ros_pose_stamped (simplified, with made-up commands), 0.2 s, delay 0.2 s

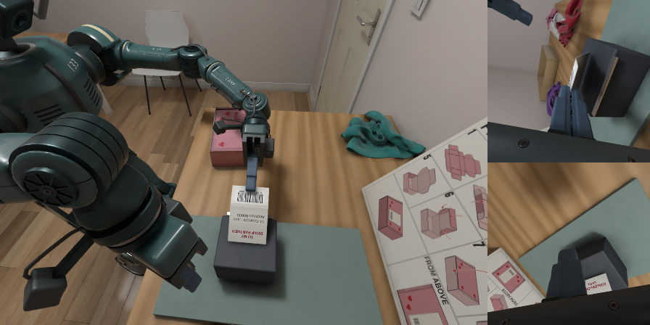R 641 -292 209, 32 -7 -94, -93 18 -33, 0. L 658 -80 150, 23 -94 -26, -7 25 -97, 0. Base. Camera 744 -352 539, -23 63 -74, 94 33 -2
right_pose: {position: {x: 0.6410, y: -0.2924, z: 0.2091}, orientation: {x: -0.627, y: 0.761, z: -0.131, w: 0.104}}
right_gripper: {position: 0.0000}
left_pose: {position: {x: 0.6579, y: -0.0801, z: 0.1495}, orientation: {x: -0.097, y: 0.788, z: -0.604, w: 0.070}}
left_gripper: {position: 0.0000}
base: {forward: 0.0000, left: 0.0000, turn_left: 0.000}

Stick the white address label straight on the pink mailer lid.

right_pose: {position: {x: 0.6410, y: -0.2924, z: 0.2092}, orientation: {x: -0.627, y: 0.761, z: -0.131, w: 0.104}}
left_pose: {position: {x: 0.6574, y: -0.0767, z: 0.1800}, orientation: {x: -0.097, y: 0.787, z: -0.605, w: 0.070}}
